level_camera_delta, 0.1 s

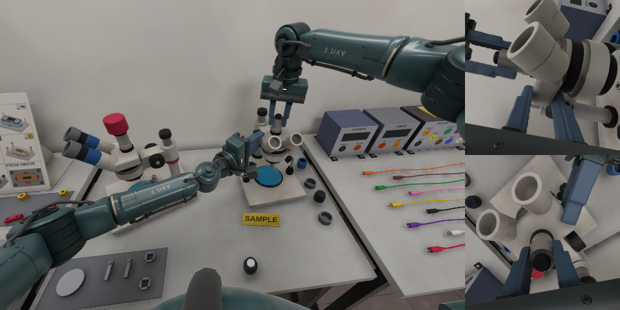R 131 300 497, 0 100 2, -97 -1 24, 27. L 81 353 479, 69 -2 72, 0 100 3, 26. Base. Camera 1302, 0 65 76, 100 0 0

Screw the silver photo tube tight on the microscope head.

R499499498499557501474 L501500501500499500474
